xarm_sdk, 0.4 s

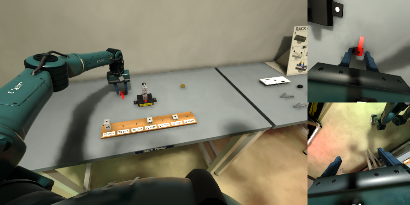R 133 -480 361, 0 0 -100, 0 100 0, 110. L 607 372 21, 1 0 -100, -48 88 -1, 38. Base. Head 18 44. Camera 107 25 501, 68 22 -70, 30 -95 0
right.set_servo_cartesian([133.5, -479.8, 361.1, -180.0, 0.0, -180.0])
right.set_gripper_position(850)
left.set_servo_cartesian([607.2, 372.3, 21.4, -179.7, 0.3, -151.1])
left.set_gripper_position(292)
base.move(0.0, 0.0, 0.0)
head.move(17.6, 44.4)

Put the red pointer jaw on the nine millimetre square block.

right.set_servo_cartesian([133.4, -479.8, 361.1, -180.0, 0.0, -180.0])
left.set_servo_cartesian([607.2, 372.2, 13.3, -179.7, 0.3, -150.9])
head.move(17.4, 44.4)
